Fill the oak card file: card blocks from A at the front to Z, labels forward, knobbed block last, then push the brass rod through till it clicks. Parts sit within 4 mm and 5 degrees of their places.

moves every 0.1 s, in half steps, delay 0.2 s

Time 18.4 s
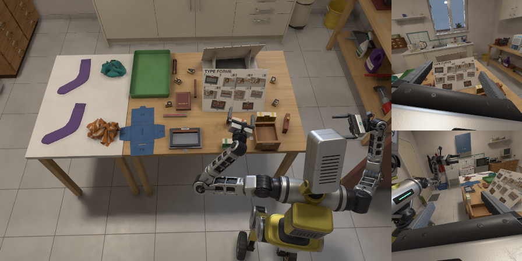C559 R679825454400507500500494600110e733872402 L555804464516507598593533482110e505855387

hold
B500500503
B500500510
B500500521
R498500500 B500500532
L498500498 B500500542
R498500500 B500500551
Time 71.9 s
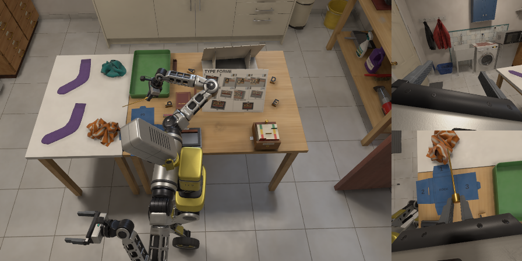C559 R424860528454588492482500598017e518817513 L372805324401507507509533594110e453855281

B499500497
B497500491
B496500484
B495500478
B494500471
R502500502 B492500465
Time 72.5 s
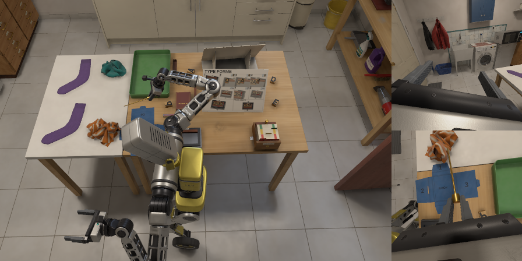C559 R427860529453588492484500599017e522817512 L371804326401507510511533594110e451855281

L500500502 B491500459
B489501454
B488501448
B487501443
B486501438
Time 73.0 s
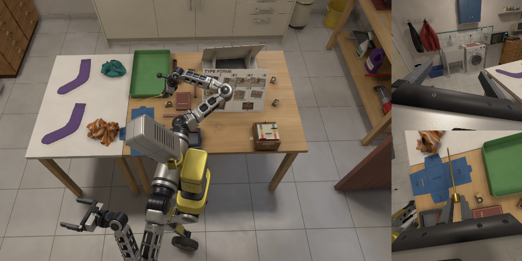C559 R446860534453588498496500600017e540817504 L366805339403507521522533592110e438855285

B485501433
L500500500 B485501429
R502498500500502500500 B484501426
B483501423
B482501420
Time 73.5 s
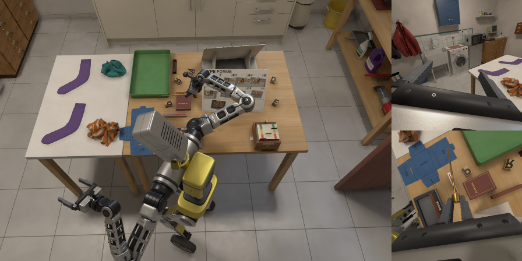C559 R487860535454588510521500598017e568817484 L360805366411507545545533583110e418855295

B481501417
L500500500 B481502415
B481502414
L500500500 B481502414
B481501414
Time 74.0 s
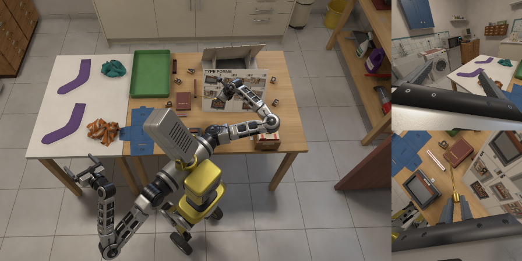C559 R529860525458588522547500588017e596817450 L362805397426507567565533568110e397855314

B481501414
B481501414
B481502415
B481502417
B482501419
